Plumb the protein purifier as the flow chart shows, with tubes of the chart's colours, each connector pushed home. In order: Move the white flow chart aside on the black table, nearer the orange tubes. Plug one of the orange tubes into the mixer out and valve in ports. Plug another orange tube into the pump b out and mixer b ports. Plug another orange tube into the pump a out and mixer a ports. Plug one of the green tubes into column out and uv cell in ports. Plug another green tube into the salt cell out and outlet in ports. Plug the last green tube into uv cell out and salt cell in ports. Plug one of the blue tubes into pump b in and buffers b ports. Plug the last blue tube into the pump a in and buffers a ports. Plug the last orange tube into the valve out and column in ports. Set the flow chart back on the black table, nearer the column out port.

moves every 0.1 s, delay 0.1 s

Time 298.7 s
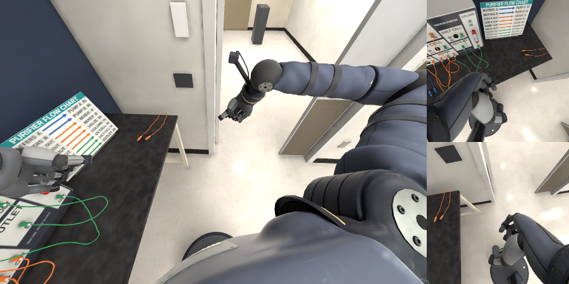C552 R509593349435574484541552575021t517522607i517572607m506543574r490540566l478539559e608545317 L432570288553574541584448487021t517478606i517428607m506456574r490460566l479462559e370527210 E474552

B500500551
R499500501 B500500558
B500500564
R499500500 B500500569
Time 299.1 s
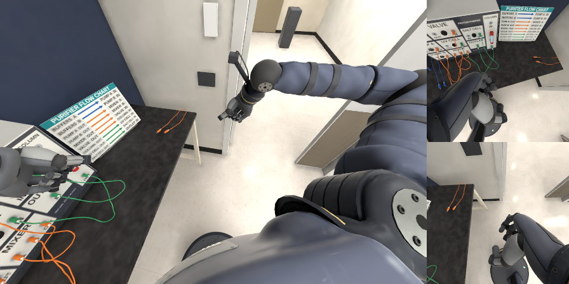C552 R509593349435574484541552575021t517522607i517572607m506543574r490540566l478539559e608545317 L432570288553574541584448487021t517478606i517428607m506456574r490460566l479462559e370527210 E474552

L500500498 B500500574
R499499498 B500500578
B500500581
B500500582
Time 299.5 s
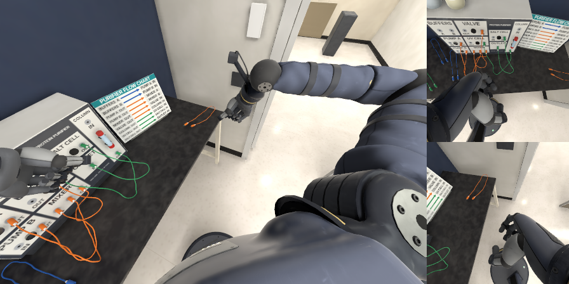C552 R508592349435574484541552575021t517522607i517572607m506543574r490540566l478539559e608545318 L432570288553574541584448486021t517478606i517428607m506456574r490460566l479462559e370528210 E474552

B500500583
L500500500 B500500582
B500500581
B500500578
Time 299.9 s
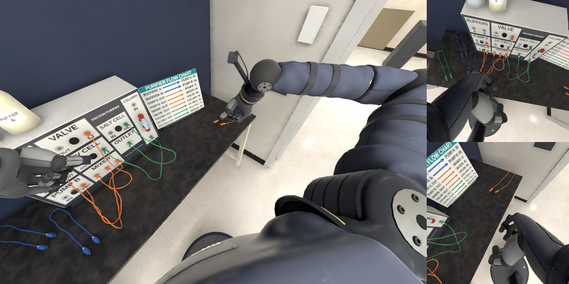C552 R508593349435574484541552575021t517522607i517572607m506543574r490540566l478539559e608545318 L432570288553574541584448486021t517478606i517428607m506456574r490460566l479462559e370528210 E474552

B500500574
B500500569
B500500563
B500500557
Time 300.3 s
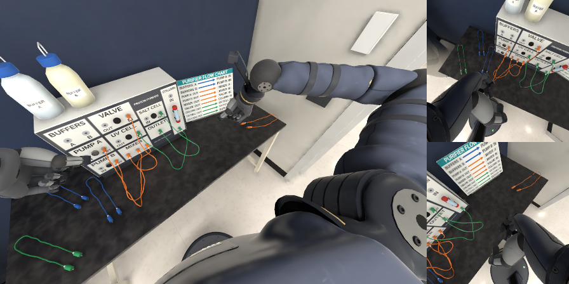C552 R509593349435574484541552575021t517522607i517572607m506543574r490540566l478539559e608545318 L432570288553574541584448486021t517478606i517428607m506456574r490460566l479462559e370528210 E474552

R501500500 B500500550
R501500500 B500500542
L501500500 B500500533
B500500524
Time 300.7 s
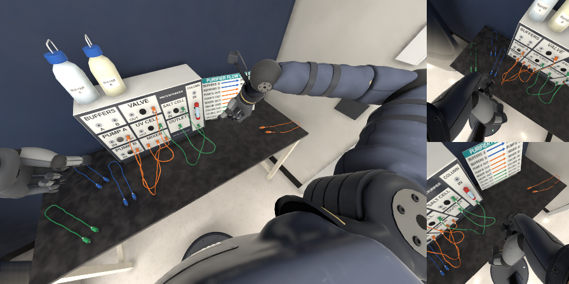C552 R509592349435574484541552575021t517522607i517572607m506543574r490540566l478539559e608545318 L432570288553574542584448486021t517478606i517428607m506456574r490460566l479462559e370528210 E474552

R502500500 L502499501 B500500515
hold
R502500500 L501500501
hold
